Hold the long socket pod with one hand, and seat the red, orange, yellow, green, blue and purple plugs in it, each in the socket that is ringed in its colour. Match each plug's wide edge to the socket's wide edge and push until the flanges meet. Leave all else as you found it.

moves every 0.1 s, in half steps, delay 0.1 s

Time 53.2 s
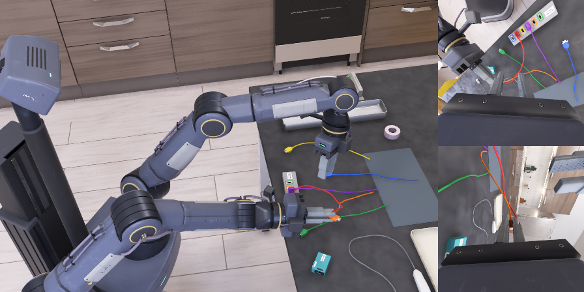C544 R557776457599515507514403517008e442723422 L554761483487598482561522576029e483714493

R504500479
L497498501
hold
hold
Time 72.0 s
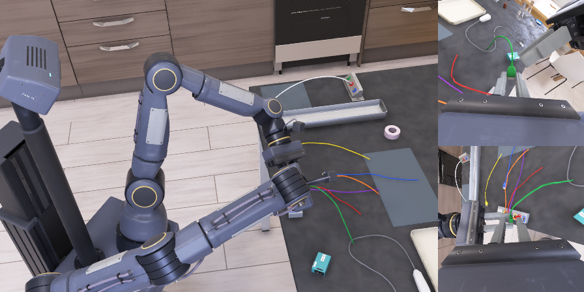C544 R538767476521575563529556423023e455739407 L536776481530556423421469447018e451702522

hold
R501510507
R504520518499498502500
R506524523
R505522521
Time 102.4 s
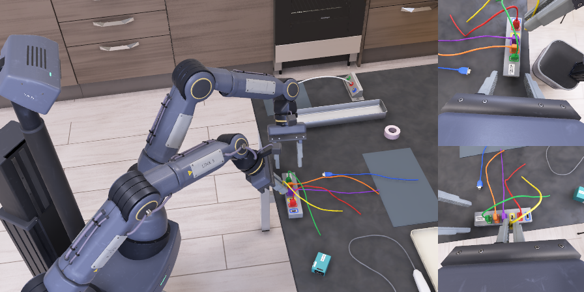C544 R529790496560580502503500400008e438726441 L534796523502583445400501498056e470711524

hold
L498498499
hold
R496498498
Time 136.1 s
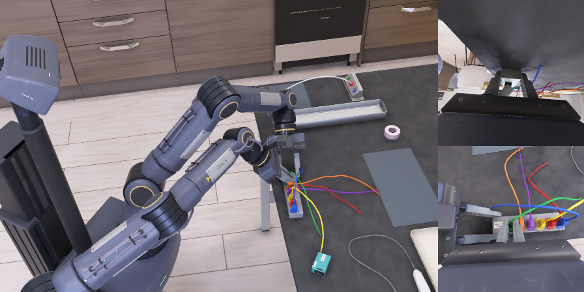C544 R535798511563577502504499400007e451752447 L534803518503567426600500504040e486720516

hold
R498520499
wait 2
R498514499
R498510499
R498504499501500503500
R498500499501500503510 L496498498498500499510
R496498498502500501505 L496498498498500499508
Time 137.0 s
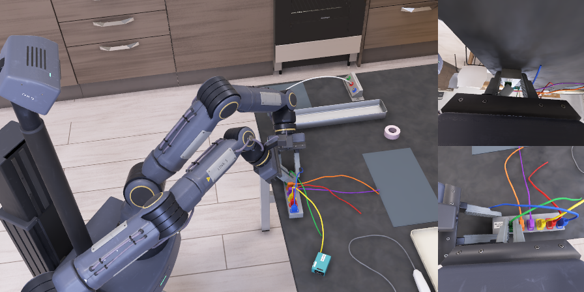C544 R535798511562578502504499400007e451752447 L534803518503567425600500504040e486720516

R496498500500500500500
hold
R499498497
hold
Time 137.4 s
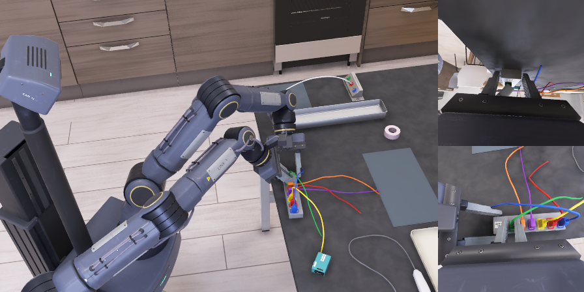C544 R535798511562578502504499400012e451752448 L534803518503566425600500504048e486720516

hold
Le494500515
Le483496532
Le478494538
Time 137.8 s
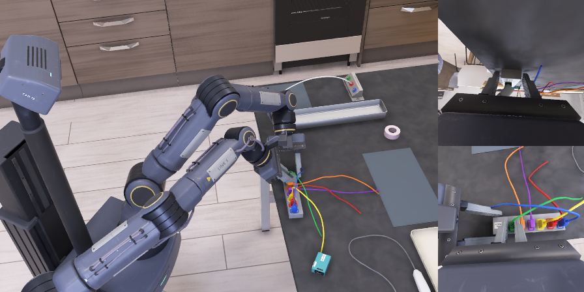C544 R535798511562578502504499400012e451752448 L534803518503566425600500504048e484719519

Le478496538
Le480498539
Le481500537
Le481502535
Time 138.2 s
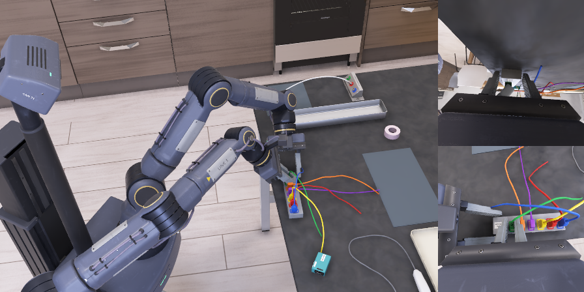C544 R535798511562578502504499400012e451752447 L534803518503566425600500504048e480718525

Le482504534
Le482506534
Le482508534
Le482508534
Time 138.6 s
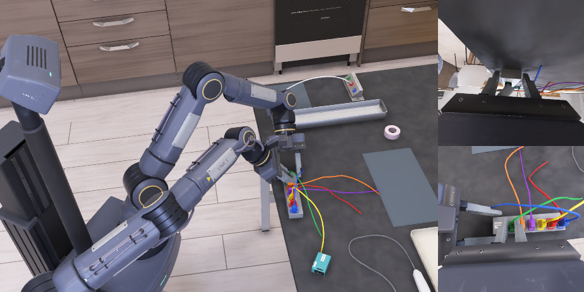C544 R535798511562578502504499400012e451752447 L534803518503566425600500504048e476718532

Le485508533
Le485510533
L497498501e485512533
R492492498 L498492504e487510525
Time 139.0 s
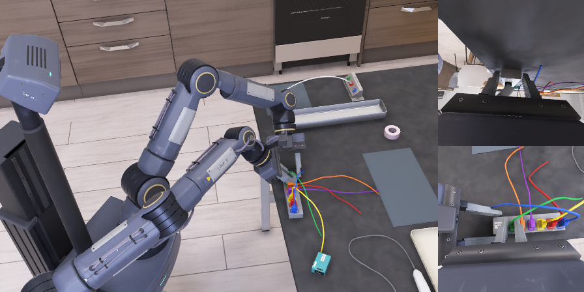C544 R535798511562578502504499400012e451752447 L534803518503566425600500504048e472719538

R483478498 L496484507e492504511
R477466497 L497474510
R470460498 L498470512
R468452492 L497458519
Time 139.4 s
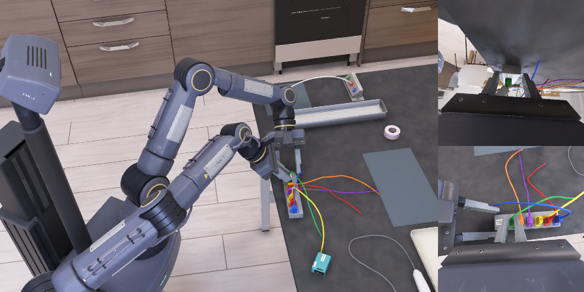C544 R531792511562578502505499400012e450747445 L534799520503566425600499504048e469719541

R468442488 L496440529
R474432477 L495426536
R479426471 L496422538e487494504
R485432468 L496430534e489498508
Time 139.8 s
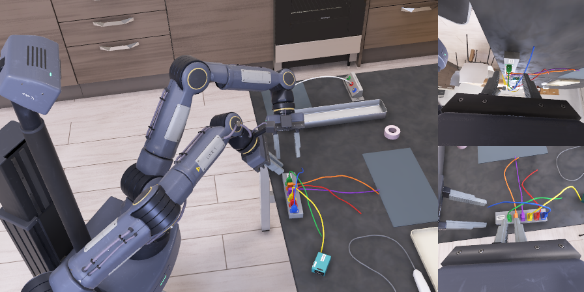C544 R527781508562578502504500400012e448740441 L534787526504566425600499504048e466717540

R487442473 L496442529
R490462484 L496464516
R495482493 L497484505
hold
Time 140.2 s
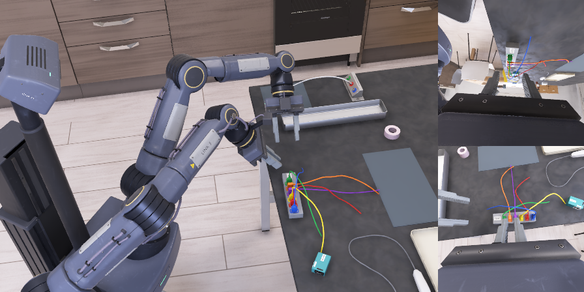C544 R525771503562578502505500400012e446733436 L533777532503566425600499504048e464716541

L498498499
hold
hold
hold
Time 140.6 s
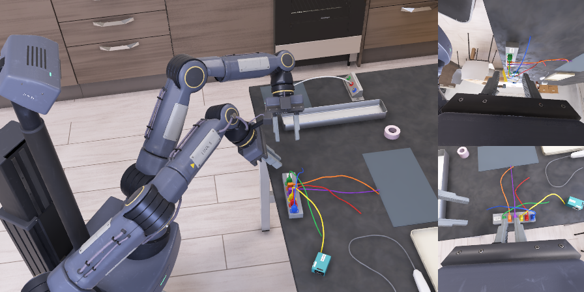C544 R525771503562578502504499400012e446733436 L534777532503566425600500504048e464717541

hold
hold
hold
hold
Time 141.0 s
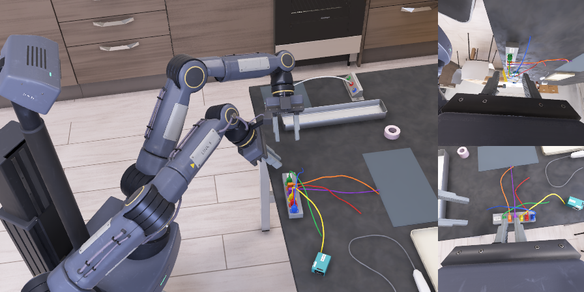C544 R525771503562578502504499400012e446733436 L534777532503566425600500504048e464717541

done
